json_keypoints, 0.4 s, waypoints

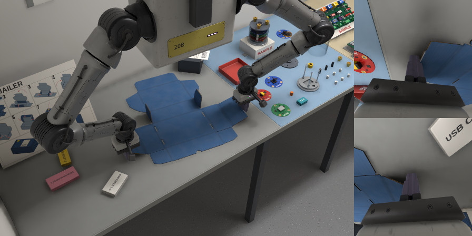R -15 -247 851, 0 0 -100, 0 -100 0, 0. L -7 310 846, -1 1 -100, -1 -100 -1, 0. Base. Camera 1056 -610 2151, -62 34 -70, 50 87 -2
{"right": {"points": [-14.8, -247.3, 970.6, -14.8, -237.4, 850.6, -14.9, -257.4, 850.6]}, "left": {"points": [-6.1, 308.9, 965.7, -7.5, 299.7, 845.6, -7.2, 319.7, 845.7]}, "base": [0.0, 0.0, 0.000]}

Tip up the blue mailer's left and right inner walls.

{"right": {"points": [-16.4, -235.6, 989.7, -16.3, -225.3, 869.7, -16.6, -245.7, 869.7]}, "left": {"points": [-5.5, 289.0, 988.9, -6.3, 278.3, 868.9, -5.8, 299.6, 868.9]}, "base": [0.0, 0.2, 0.000]}
